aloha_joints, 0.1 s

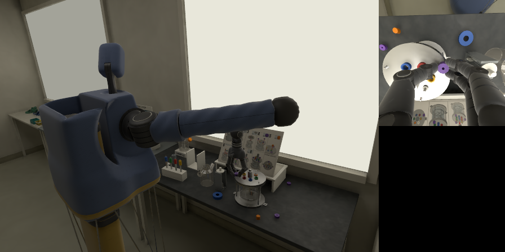R joints 104 53 -117 122 -72 -2 65, 619 -311 182, 0 0 -100, -4 100 0, 14, tips 0 -19 176, 15 17 178, -15 18 178. Torso joints 804. Base. Camera -448 -1109 954, 63 71 -33, 73 -68 -6
[1.807, 0.928, -2.050, 2.134, -1.255, -0.037, 1.129, 0.09, 0.000, -0.019, 0.176, 0.015, 0.017, 0.178, -0.015, 0.018, 0.178, 0.804, 0.000, 0.000, 0.000]

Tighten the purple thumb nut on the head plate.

[1.773, 0.934, -2.021, 2.130, -1.266, -0.051, 1.540, 0.00, 0.000, -0.011, 0.173, 0.015, 0.010, 0.176, -0.015, 0.011, 0.176, 0.812, 0.000, 0.000, 0.000]
